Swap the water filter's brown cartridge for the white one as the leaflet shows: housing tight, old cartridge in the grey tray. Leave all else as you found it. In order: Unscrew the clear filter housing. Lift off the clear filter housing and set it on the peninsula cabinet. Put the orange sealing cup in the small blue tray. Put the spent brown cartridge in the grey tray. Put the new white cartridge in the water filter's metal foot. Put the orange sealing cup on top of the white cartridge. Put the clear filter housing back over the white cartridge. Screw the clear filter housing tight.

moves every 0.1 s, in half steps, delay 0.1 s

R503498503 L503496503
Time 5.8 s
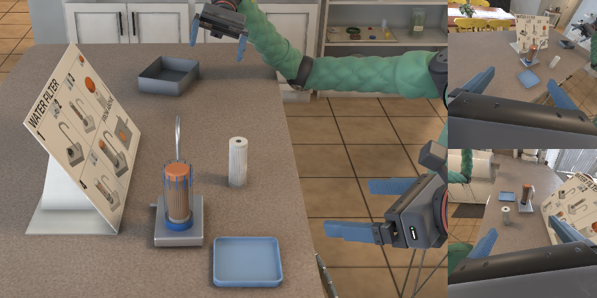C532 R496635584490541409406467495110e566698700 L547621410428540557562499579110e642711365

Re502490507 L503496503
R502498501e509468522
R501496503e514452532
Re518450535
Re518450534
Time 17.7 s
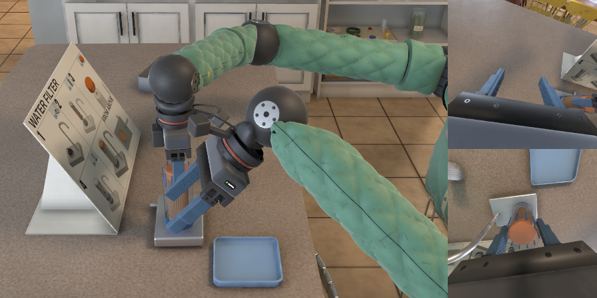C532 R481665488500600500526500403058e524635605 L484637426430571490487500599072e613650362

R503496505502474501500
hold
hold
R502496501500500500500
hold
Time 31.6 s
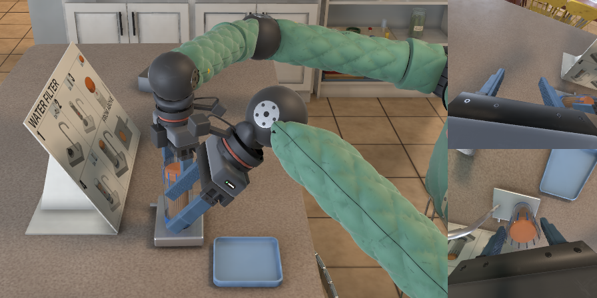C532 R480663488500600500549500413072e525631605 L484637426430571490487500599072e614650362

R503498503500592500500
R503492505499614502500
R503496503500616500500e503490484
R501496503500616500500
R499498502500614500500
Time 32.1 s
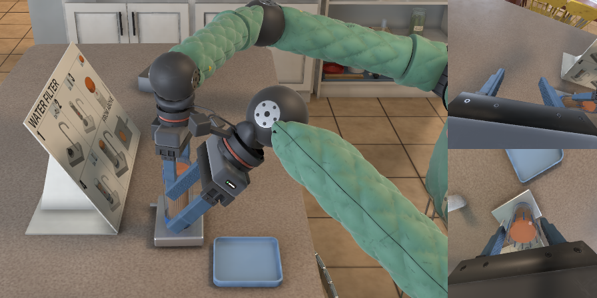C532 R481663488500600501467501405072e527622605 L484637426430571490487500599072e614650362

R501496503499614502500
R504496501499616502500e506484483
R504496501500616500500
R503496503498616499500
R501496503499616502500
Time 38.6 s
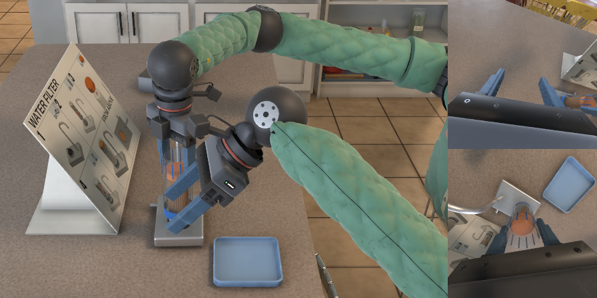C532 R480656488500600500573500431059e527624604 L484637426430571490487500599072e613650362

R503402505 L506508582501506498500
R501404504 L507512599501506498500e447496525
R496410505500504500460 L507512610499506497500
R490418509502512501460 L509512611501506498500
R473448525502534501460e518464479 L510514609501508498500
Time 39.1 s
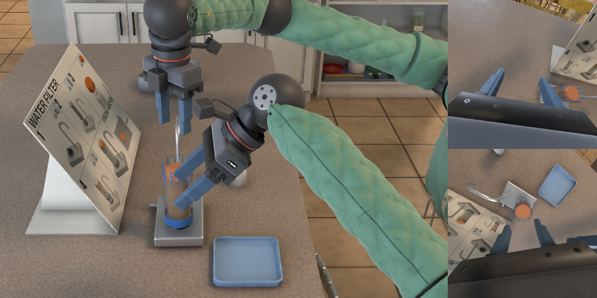C532 R480632488500600500572500431048e531611600 L485640447430571494491500600072e603649366

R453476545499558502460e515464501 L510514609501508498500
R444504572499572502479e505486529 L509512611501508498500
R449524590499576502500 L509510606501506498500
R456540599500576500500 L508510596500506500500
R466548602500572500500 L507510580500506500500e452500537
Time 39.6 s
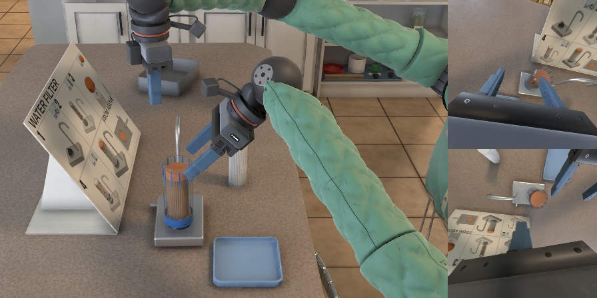C532 R469628501500600500530501405000e533604607 L487644474431573498497500600072e587648376

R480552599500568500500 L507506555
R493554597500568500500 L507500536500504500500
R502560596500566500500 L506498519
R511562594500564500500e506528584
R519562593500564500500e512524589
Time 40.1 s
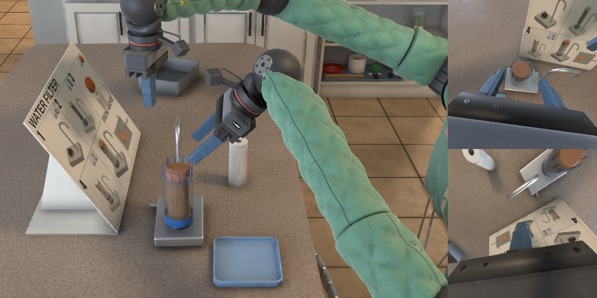C532 R463644527500600501467501406000e533610631 L489646488431573501501500600072e580647382

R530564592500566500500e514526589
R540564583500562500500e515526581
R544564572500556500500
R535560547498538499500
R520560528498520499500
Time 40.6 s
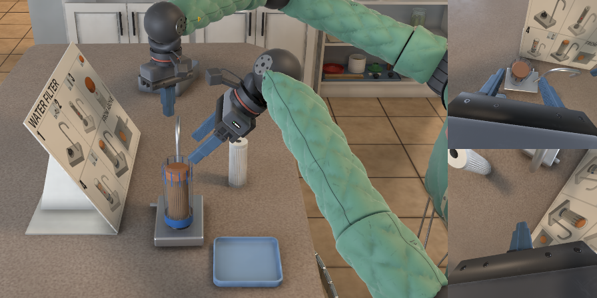C532 R471661549499600500422500438000e539614656 L489646488431573501501500600072e580648382

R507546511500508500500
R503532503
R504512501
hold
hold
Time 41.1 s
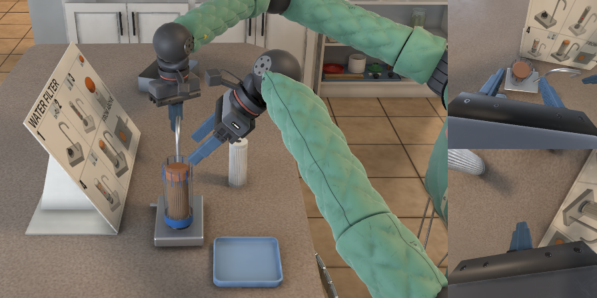C532 R474672552500600500416500446000e539619661 L488647488431573501501500600072e580648382

hold
R504480482500500500540 L499494477500498500500
R505460460500500500540 L498490449500496500500
R509438436500500500540e482474433 L496484418500494500500
R513430424500500500540e484468423 L496482404499494502500
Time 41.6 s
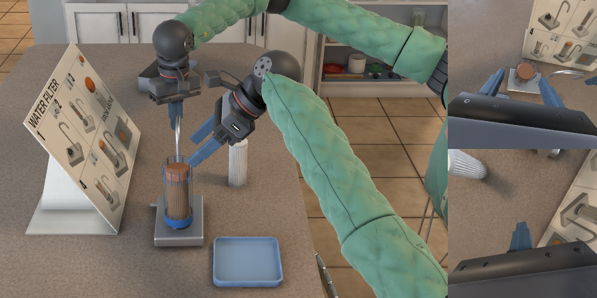C532 R474669548500600500416500446004e538617658 L488646483431573500500500600072e583648379

R514428420500498500540 L495480397499492502500
R513428418500498500532 L495482395499492502500
R509434417 L494480399499494502500e552502471
R511438411 L493480396499494502500
R514444408 L494480397499492502500
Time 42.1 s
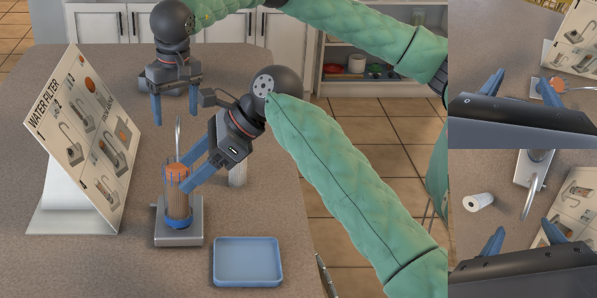C532 R476651527500600500416500445076e536607639 L486642456431572496494500600072e599649369

R515452404 L494482397499492502500
R514468401e492492392 L495484414499494502500
R513482399e494496386 L497484427499494502500
R513500411e495506401 L499486451
R511514428 L500488468
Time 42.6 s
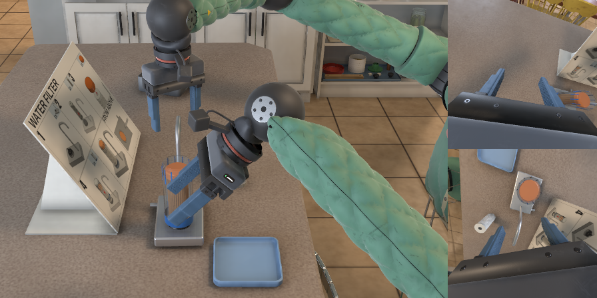C532 R479641501500600501416501445076e534602614 L484639431430571492488500599072e611650363

R508516452 L500492487
R506512468
R504504487
hold
hold
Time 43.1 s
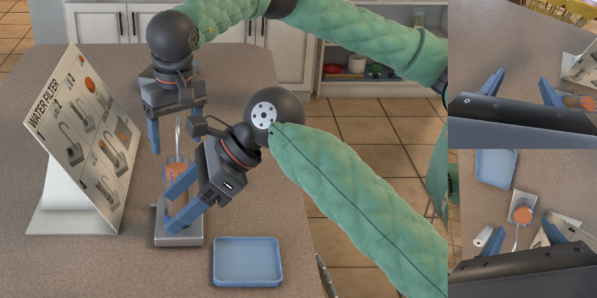C532 R481645488500600500416500445076e534603603 L483638426430571491487500599072e613650362

hold
R501498503
hold
hold
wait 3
R503496503
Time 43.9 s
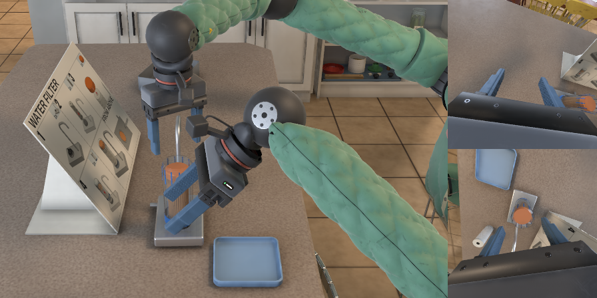C532 R480645488500600500416500445076e534603603 L483638426430571491487500599072e613650362

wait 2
R503516503
R501536503
R501550503
R501550503
R504550501
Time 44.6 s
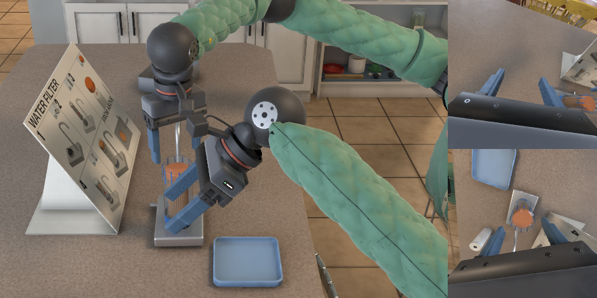C532 R480651488500600500416500445076e532607604 L483638426430571491487500599072e613650362

R504546501
R504534501
R503520503
R503510503
hold
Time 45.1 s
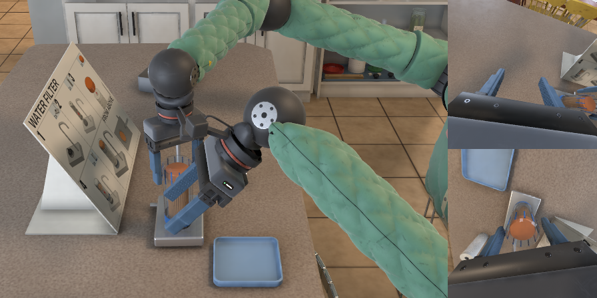C532 R480662488500600500416500445076e530612605 L483638426430571491487500599072e613650362

hold
R501496503500500500460
R501496503500500500460
R503498503500500500460
R503498503500500500460
R503498503500500500490
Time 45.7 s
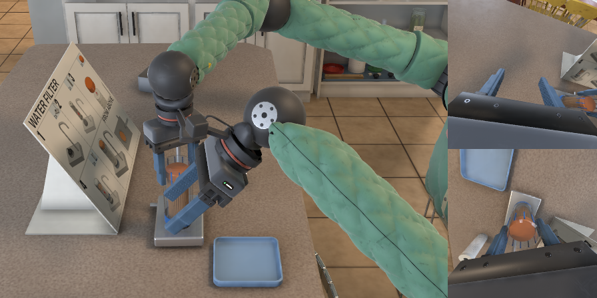C532 R480663488500600500416500445058e530612605 L483638426430571491487500599072e613650362

R503498503500500500490
R503496503500500500490
R503494503
R503490503
R503488503
R503486503
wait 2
R504496501
hold
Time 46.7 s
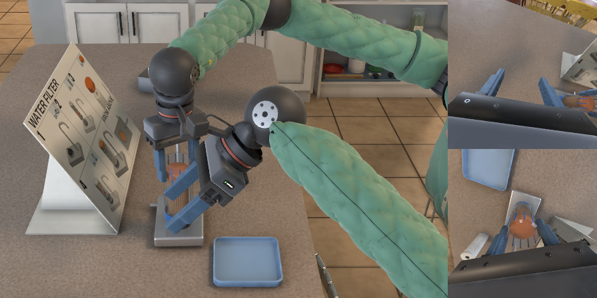C532 R481661488500600500416500445058e530611605 L484637426430571491487500599072e613650362

hold
hold
hold
hold
R503468503e504494482
R501438503e510480478
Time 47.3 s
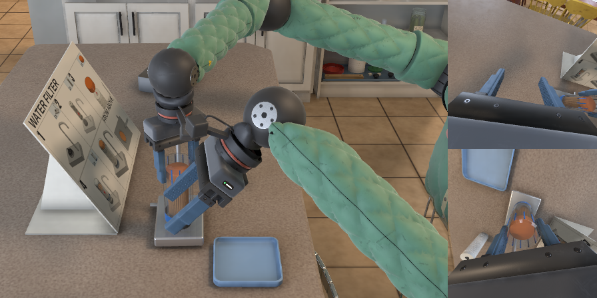C532 R480662488500600500416500445058e530611605 L483638426430571491487500599072e613650362

R501412503e511474472
R504406501e514472471 L504496506
R503402503 L504500527
R501404503 L505504554500502500500
R496412505498502499500 L506508582500506500500e458500520
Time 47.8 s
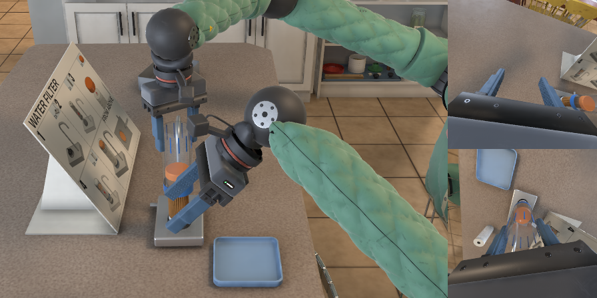C532 R481641488500600500416500445058e534602602 L484638428430571491487500599072e612650362

R490420511500504500500 L508510602499506497500e451498521
R471450528499508502500 L511512607499506497500e445498526
R452474547499512502500 L509514611501508498500
R444508574500516500500 L508512608501508498500
R447526588500516500500 L508512608501506498500
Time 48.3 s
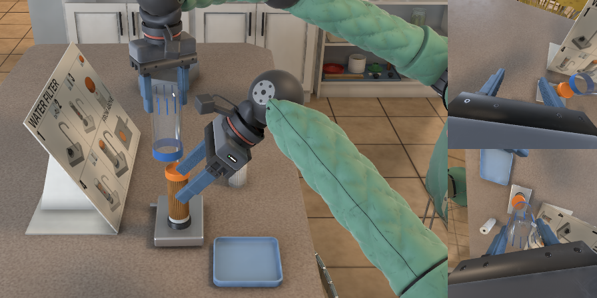C532 R474626493500600500413500450058e537596601 L486641453430572495493500600072e600649368

R457538597500516500500 L511512607501506498500
R468544601500516500500e488530566 L511510605501508498500e440500541
R481552599500514500500e491530571 L511508592e447498537
R492556599500514500500 L510506577500506500500
R501560597500514500500 L507506555
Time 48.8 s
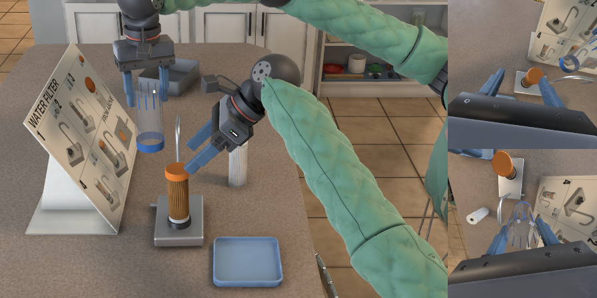C532 R463637517500600500407500463058e535601621 L487645479431573499498500600072e584648378

R507562597500516500500 L504504537
R519562593500514500500 L504500520
R531562589500514500500 L504496508500502500500
R540562581500514500500e513530580
R545562574501512498500
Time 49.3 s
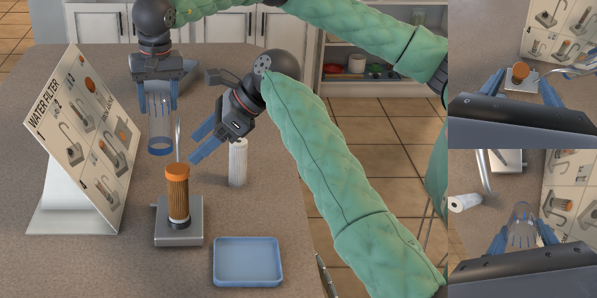C532 R466654542499600500403499475058e537609647 L488647488431573500500500600072e579648382

R535558547501508498500
R520560528
R508546509
R503532503
R501512503
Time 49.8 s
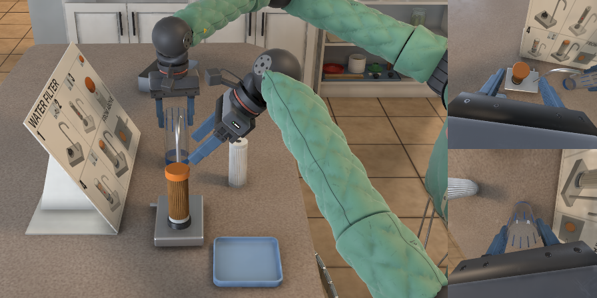C532 R473670553500600500402500482058e540615660 L488647488432573501501500600072e580648382

R503500503
L503496503
hold
hold
hold
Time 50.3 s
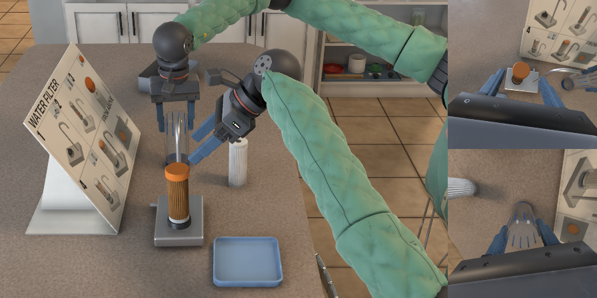C532 R473672553500600500402500482058e540616661 L488647488431573501501500600072e580648382

hold
L501498503
hold
hold
hold
L485510501
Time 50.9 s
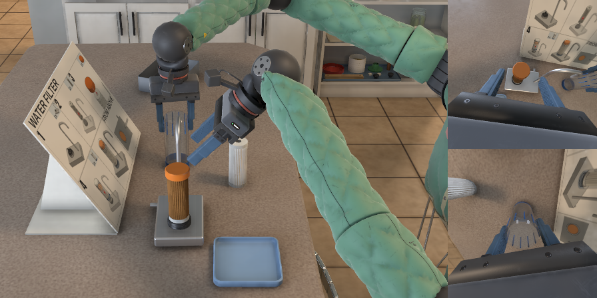C532 R473672553500600500402500482058e540616661 L488647487432573501501500600072e580648382

L466526501
L460540501
L468544502
L480538502
L489524503
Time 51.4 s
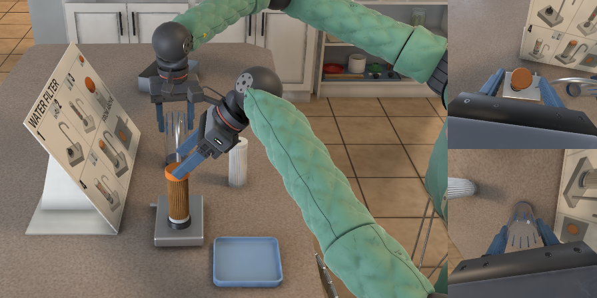C532 R473672553500600500402500482058e540616661 L480656487432573501501500600072e578652383

L495512503
hold
hold
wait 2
R501500503500500500522 L503496503500500500460
L503496503500500500460
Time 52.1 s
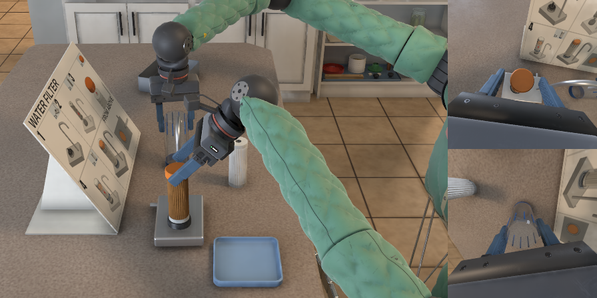C532 R473672553500600500402500482058e540616661 L479659487432573501501500600072e578654383

R501498503 L501496503500500500460
L501496503500500500460
L503496503500500500460
L503496503500500500490
R504492501 L504492501500500500490
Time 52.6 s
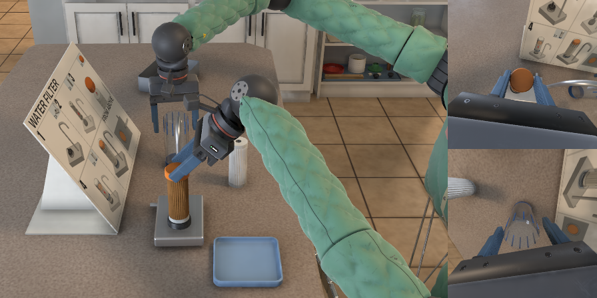C532 R473672553500600500402500482080e540616661 L479659487432573501501500600048e577654383

R504470501 L502474501500500500490e494492504
R502446501497502501489e501482485 L504456499e491480508
R504424495497506503500 L518448491500498500500
R509416486494512504500 L537454479500496500500
R516430465489526509500 L558482460500494500500
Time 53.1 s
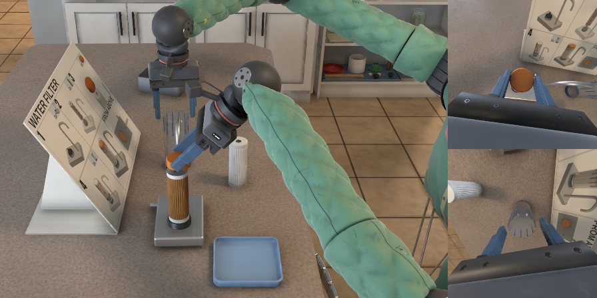C532 R474661552499600499401499485069e541611660 L481651486432573500500500600048e578650383

R520452448483538513500 L568512447498492499500
R523466438482544517500 L571540446500492500500
R526466435479548518500e504474482 L568560449500492500500
R529468434477550518500 L564572454500492500500
R532468437477550518500 L561576455498492499500e568528462
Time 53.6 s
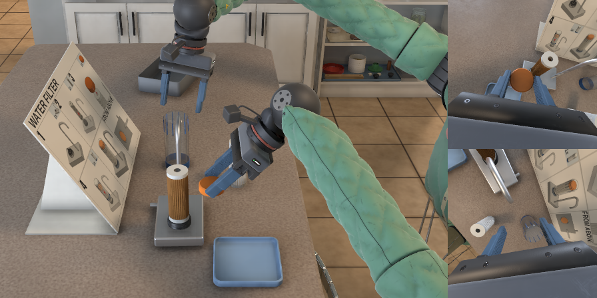C532 R479649537483598487404486523069e544604658 L498659472431573495493500600048e594654371

R532472437477550518500e497490482 L561578457498492499500e571526465
R531474432477550520500e503466461 L559578456500492500500e572526467
R529482432478550520500 L553566461501492498500
R530482430478550520500 L547554465501494498500
R527490433477550518500 L535536476500496500500
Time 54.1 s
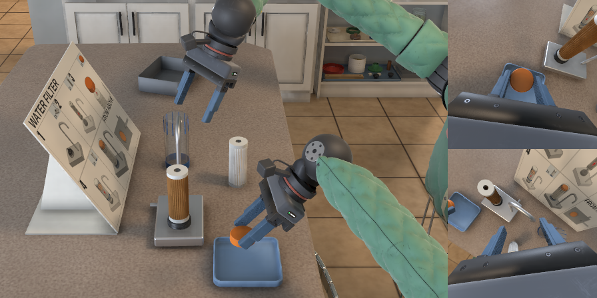C532 R486644518458589482427480566069e547593651 L512679460432573491486500599048e614660362

R522498436477550518500 L523522487
R520506435477550518500 L512510496
R516512434477550520500e494472403
R511522436479550518500 L501496503
R508526437479548518500
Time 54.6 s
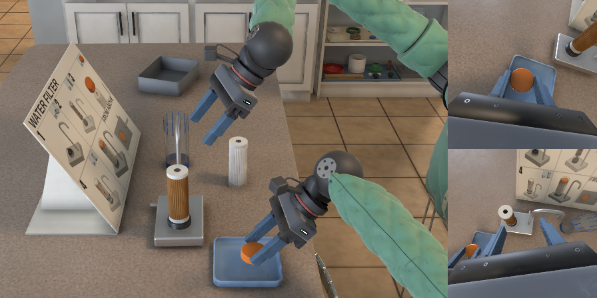C532 R491645500438577489467487593069e547583632 L516684457432573490485500599048e621661359

R504532444480544516500
R500528456482538515500
R499520472488526511500
R501512484494516506500
R502504494497508503500
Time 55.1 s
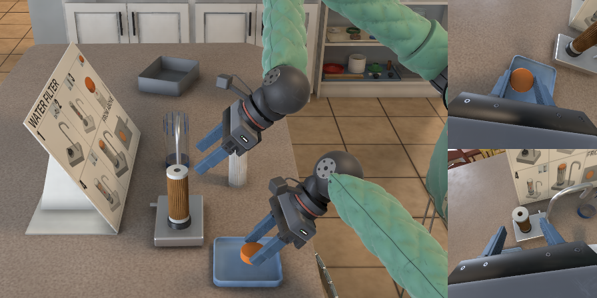C532 R490653488427568501500499600069e545582611 L516684457432573490485500599048e621661359

hold
hold
hold
hold
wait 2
R482512502e490516486 L495508521
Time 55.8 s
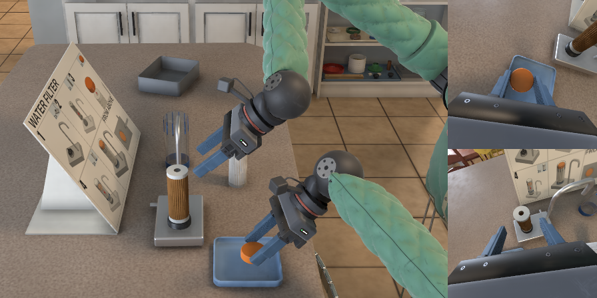C532 R491653487426568502502500600069e545582608 L516684457432573490485500599048e621661359

R461526504 L487522538
R448540504 L485536537
R446546503 L491540527
R457546502 L500536513
R470544502 L504522506
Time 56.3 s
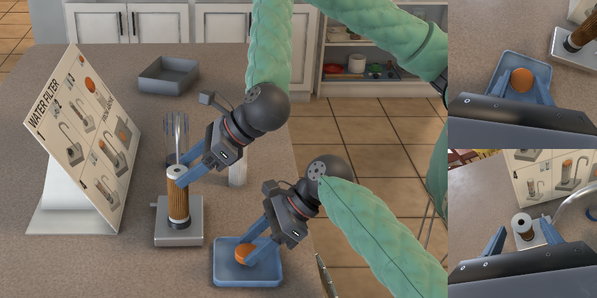C532 R480661487427568502502500600069e542588607 L513691464432573490485500599048e613665362

R482534502 L504510501
R491524503e489524484
R495512503
hold
hold
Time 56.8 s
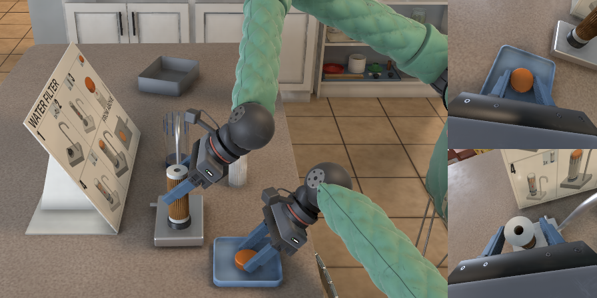C532 R475670488426568502502500600069e539593605 L514694464432573490485500599048e613666362

hold
R501496503500500500460 L501498503500498500517
R501496503500500500460
R501498503500502500460 L501496503500500500500
R503496503499502502460 Le500494500
R503496503499500502490
